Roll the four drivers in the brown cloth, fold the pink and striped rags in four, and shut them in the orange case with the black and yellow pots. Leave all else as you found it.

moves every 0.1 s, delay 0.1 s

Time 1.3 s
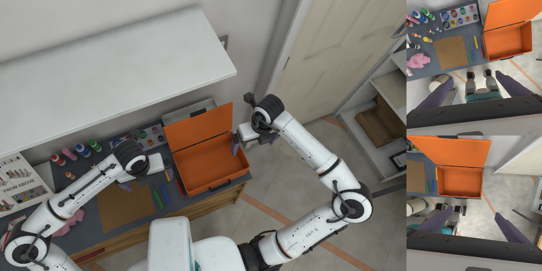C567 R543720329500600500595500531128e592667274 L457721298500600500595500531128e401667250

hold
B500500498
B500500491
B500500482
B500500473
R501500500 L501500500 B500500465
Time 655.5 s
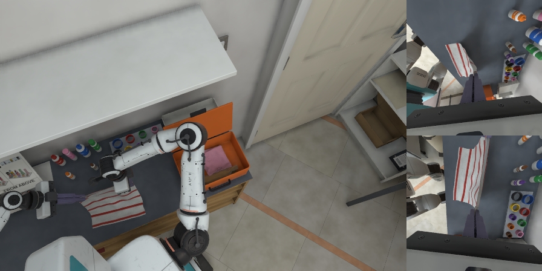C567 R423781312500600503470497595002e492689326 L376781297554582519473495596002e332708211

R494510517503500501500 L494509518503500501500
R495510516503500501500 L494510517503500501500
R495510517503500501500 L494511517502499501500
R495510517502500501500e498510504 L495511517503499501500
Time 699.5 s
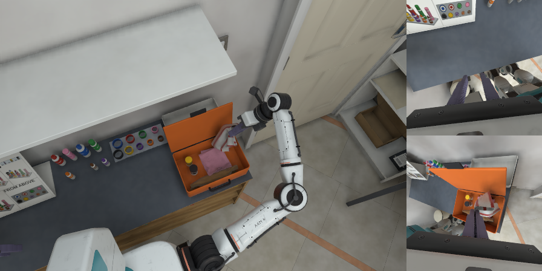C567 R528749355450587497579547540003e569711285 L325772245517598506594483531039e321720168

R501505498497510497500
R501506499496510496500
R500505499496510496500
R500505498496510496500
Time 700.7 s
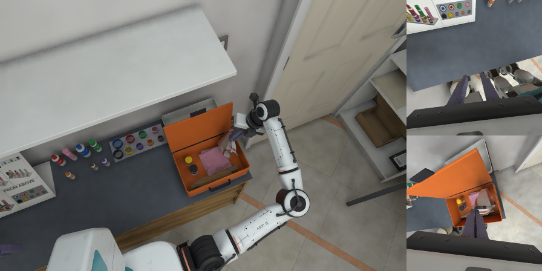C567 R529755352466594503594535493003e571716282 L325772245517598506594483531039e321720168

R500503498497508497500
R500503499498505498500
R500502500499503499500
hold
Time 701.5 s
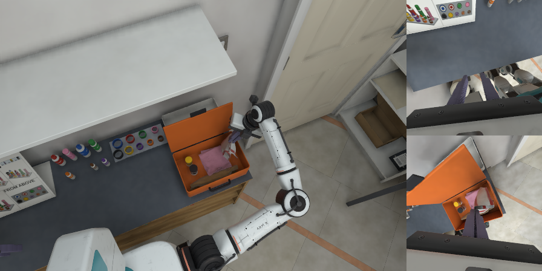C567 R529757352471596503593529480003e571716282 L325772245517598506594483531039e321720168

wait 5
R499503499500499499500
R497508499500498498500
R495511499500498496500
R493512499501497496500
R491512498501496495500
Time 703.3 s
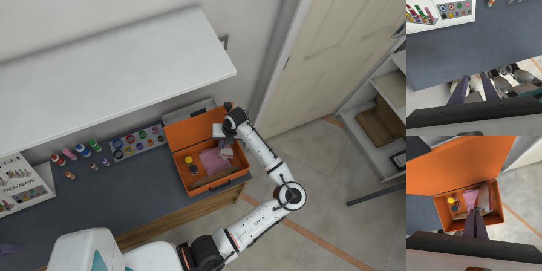C567 R519768349488599502599512502003e568712286 L325772245517598506594483531039e321720168

R488508497502493495500
R487508497502493495500
R487507497501494495500
R490506497501495496500
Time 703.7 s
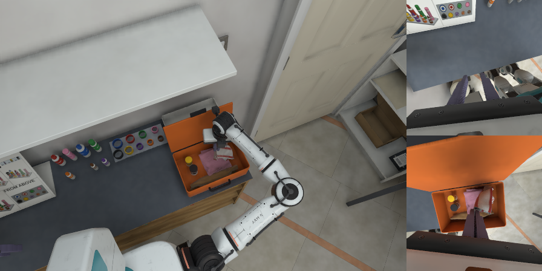C567 R513772348495600504599505512003e566710289 L325772245517598506594483531039e321720168

R494504498501496498500
R497502499
hold
hold
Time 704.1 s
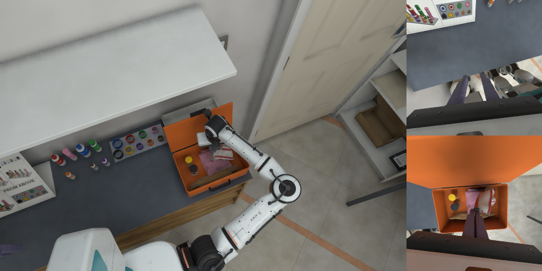C567 R510774347499600505598501518003e564709290 L325772245517598506594483531039e321720168

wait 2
R500500500500500499500
hold
R498500499500499499500
R495500497500498499500
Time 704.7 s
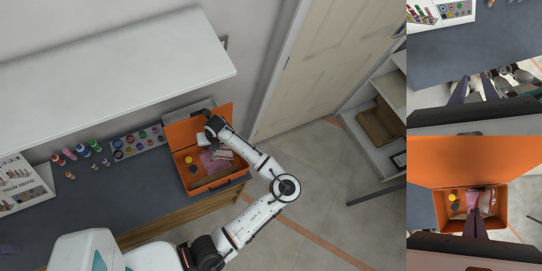C567 R510774347499600505598500518003e564709291 L325772245517598506594483531039e321720168

R491500495501498498500
R488500494501497497500
R487500493501496496500
R486500493500496496500
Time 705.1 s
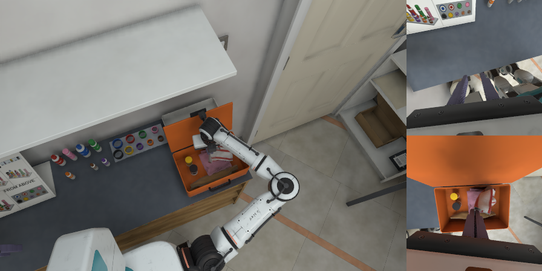C567 R507774345502600506598497521003e562707292 L325772245517598506594483531039e321720168

R486500493500496496500
R487500493501496496500
R487501493501496497500
R487502492501496497500
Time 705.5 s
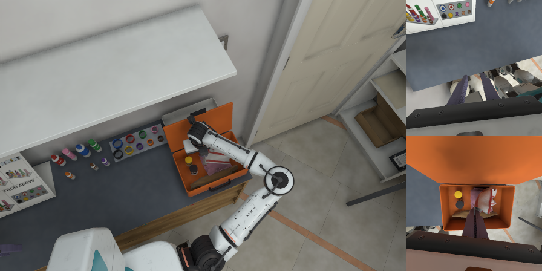C567 R501774342508599508596490527003e558704296 L325772245517598505594483531039e321720168

R487502492501496496500
R487503493501496496500
R487504494501496496500
R488505494501497496500
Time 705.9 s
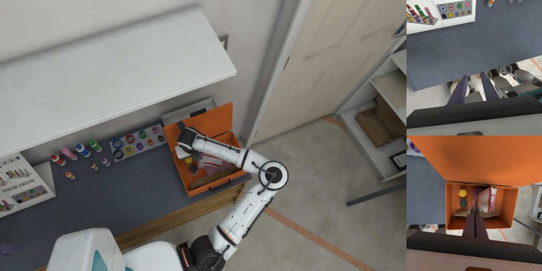C567 R495775338513599510593484532003e553701299 L325772245517598506594483531039e321720168

R488506495502497496500
R488507496502497497500
R490507496501497497500
R493506497
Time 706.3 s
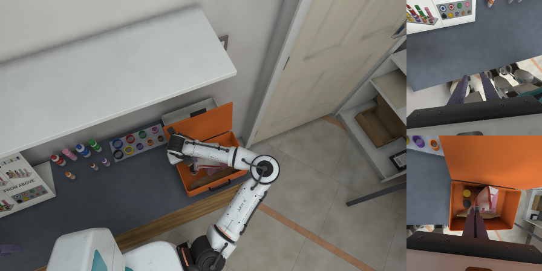C567 R490778336518597513591478536003e547699303 L325772245517598506594483531039e321720168

R496504499500499499500
hold
R500500500
hold
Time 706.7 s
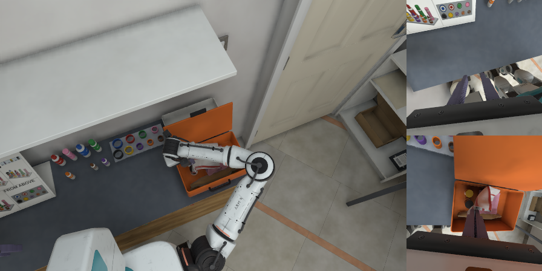C567 R488779335520597514590476537003e545698305 L325772245517598506594483531039e321720168

hold
R502497500500502501500
R504494500500504503500
R507490500500507506500
R509487501500509508500
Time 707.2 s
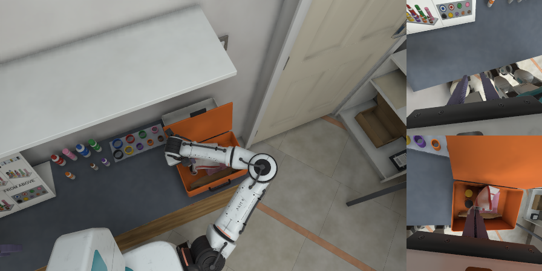C567 R489778335517598513592479534003e547699304 L325772245517598506594482531039e321720168

R509487501499510508500
R509487501499510508500
R508487502499511508500
R507488502499511508500
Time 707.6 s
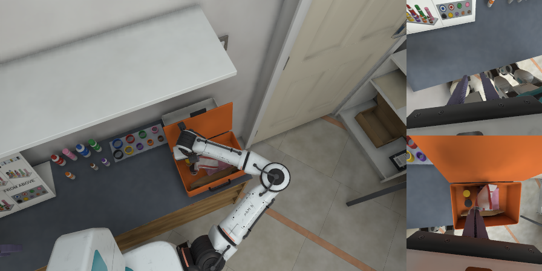C567 R493772336506599510598492519003e555702298 L325772245517598506594482531039e321720168

R507489501498511507500
R507489502498511507500
R506489502498512507500
R506490502498512507500
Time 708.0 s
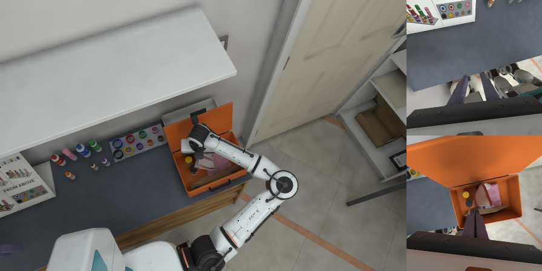C567 R496767337496600507600504503003e561706293 L325772245517598506594482531039e321720168

R506490502498512507500
R505490501498512506500
R504491501498512506500
R503491501498512506500
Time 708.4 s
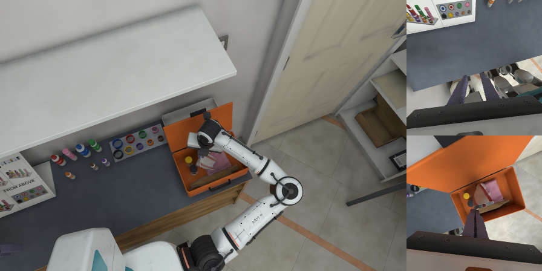C567 R498762337488599505598513484003e565709289 L325772245517598506594483531039e321720168

R503491502498512506500
R503491501498512505500
R502493501499510504500
R501495501499507503500
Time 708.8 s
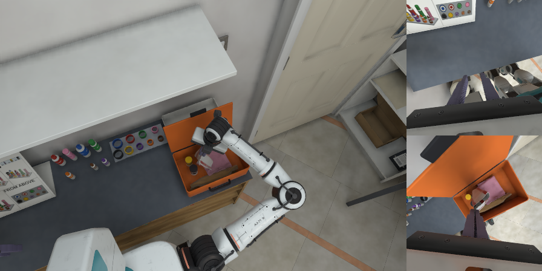C567 R499758338480598505592520467003e567711287 L325772245517598506594483531039e321720168

R501497500499504502500
R500499500500502501500
hold
hold
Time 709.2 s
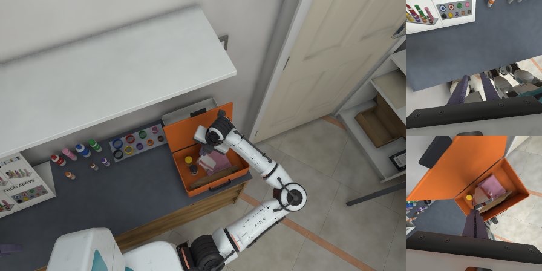C567 R500758338478597506590523462003e568712286 L325772245517598506594483531039e321720168

hold
hold
hold
hold
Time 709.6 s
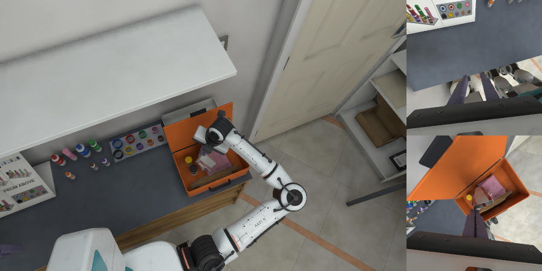C567 R500758338478597506590523462003e568712286 L325772245517598506594483531039e321720168

hold
hold
hold
hold
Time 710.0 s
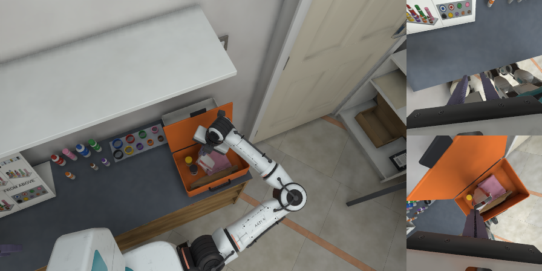C567 R500758338478597506590523462003e568712286 L325772245517598506594483531039e321720168

hold
hold
hold
hold
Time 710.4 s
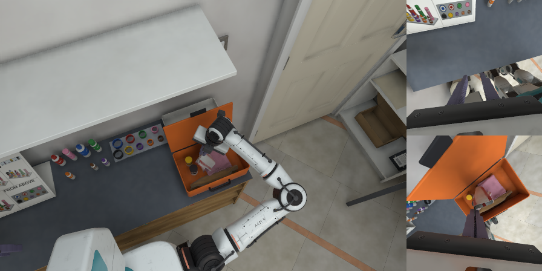C567 R500758338478597506590523462003e568712286 L325772245517598506594483531039e321720168

hold
hold
hold
hold
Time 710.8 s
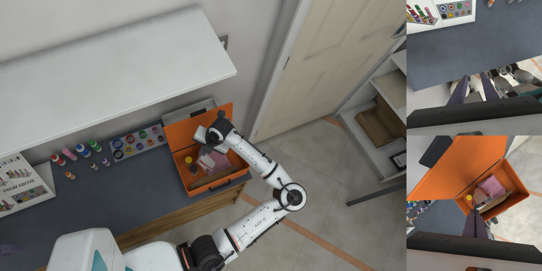C567 R500758338478597506590523462003e568712286 L325772245517598506594483531039e321720168

hold
hold
hold
hold
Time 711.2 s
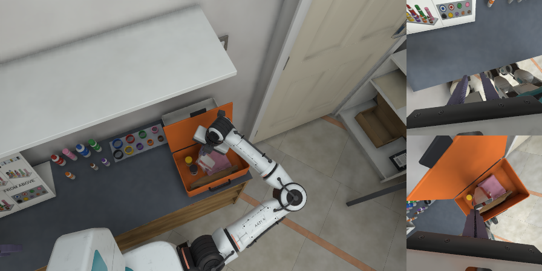C567 R500758338478597506590523462003e568712286 L325772245517598506594483531039e321720168

hold
hold
hold
hold
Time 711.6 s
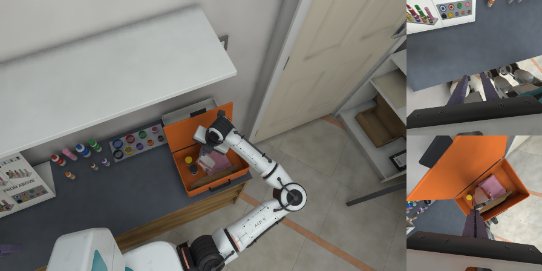C567 R500758338478597506590523462003e568712286 L325772245517598506594483531039e321720168

hold
hold
hold
hold
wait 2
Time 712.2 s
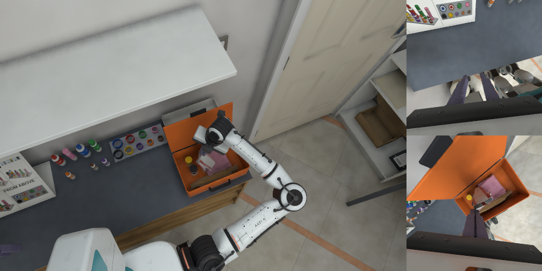C567 R500758338478597506590523462003e568712286 L325772245517598506594483531039e321720168

hold
hold
hold
R502504501
R503508501500499500500
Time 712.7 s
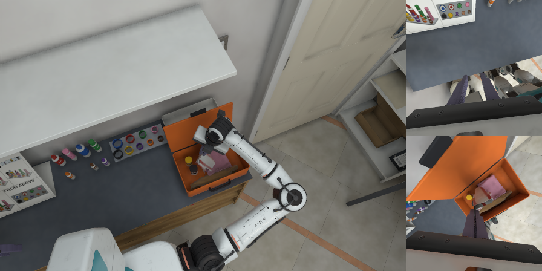C567 R500758338478597506590523462003e568712286 L325772245517598506594483531039e321720168

R506511502500497500500
R508512503500496500500
R509511504500495501500
R511508505501493501500
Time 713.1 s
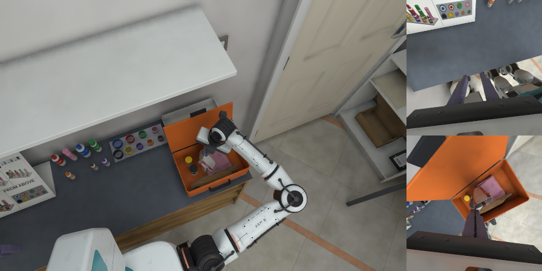C567 R502762339478597504591523466003e569714285 L325772245517598506594483531039e321720168

R513506505501492500500
R514505505501492500500
R514505506501491500500
R514505506501491500500
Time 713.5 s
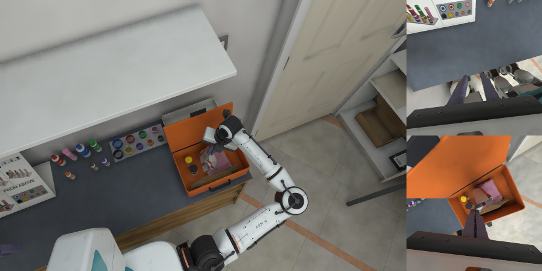C567 R508765342476597503595524478003e570716283 L325772245517598506594483531039e321720168

R514505506501492500500
R514505505501492501500
R514505505501491501500
R514505505501491500500
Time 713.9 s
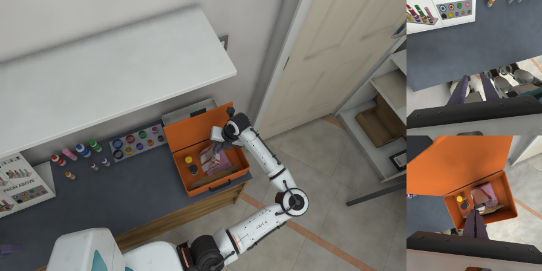C567 R514767344475597501596525490003e571718282 L325772245517598506594483531039e321720168

R514505505501492500500
R514505505501492500500
R514505505501492500500
R514505505501492500500
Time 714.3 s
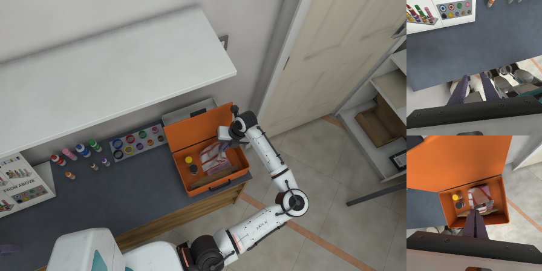C567 R520770346474597499597526503003e571719282 L325772245517598506594483531039e321720168

R514506505501492501500
R514506505501492501500
R514506505500492500500
R514506506500492500500
